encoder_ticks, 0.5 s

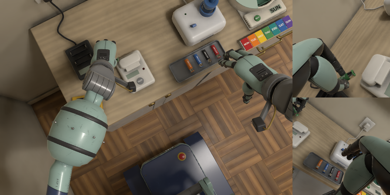R joints 58 57 -42 133 56 -100 58, 474 -236 233, 0 0 -100, 100 0 0, 96, tips 15 -12 123, 21 106 124, 4 106 125, -13 107 122. L joints 81 16 -90 65 59 -46 29, 724 19 92, 12 3 -99, -87 49 -9, 2, tips 15 -34 125, 16 -57 125, 7 -45 62, -10 -43 55. Torso joints 441. Camera 459 36 930, 12 -7 -99, -47 -88 0
2712,2692,1571,3566,2684,914,2712,96,15,-12,123,21,106,124,4,106,125,-13,107,122,2964,2232,1020,2788,2716,1525,2383,2,15,-34,125,16,-57,125,7,-45,62,-10,-43,55,441

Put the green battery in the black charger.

2711,2693,1571,3567,2684,915,2712,96,15,-12,123,21,106,124,4,106,125,-13,107,122,2966,2213,1000,2668,2614,1481,2587,0,16,-47,121,18,-46,122,7,-45,62,-10,-43,56,441
